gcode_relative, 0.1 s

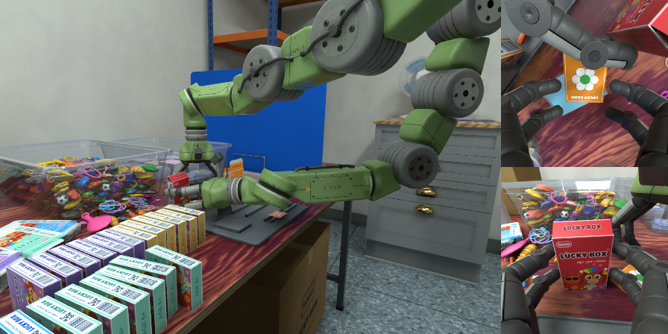R 622 103 49, 98 10 -19, 10 -100 0, 66, tips 18 -41 146, 18 41 147, -18 41 147, -18 -41 147. L 657 4 25, 0 0 -100, 72 69 0, 54, tips 19 36 137, 18 -34 136, -18 -34 135, -18 34 136. Base. Camera 98 622 269, 52 -83 -20, -85 -53 1

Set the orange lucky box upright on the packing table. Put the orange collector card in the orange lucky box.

T1 G91 G1 X0.0 Y0.0 Z0.0 A0.0 B0.0 C0.0 S66.0
T2 G91 G1 X0.4 Y-0.3 Z-3.0 A0.0 B0.0 C0.0 S56.3
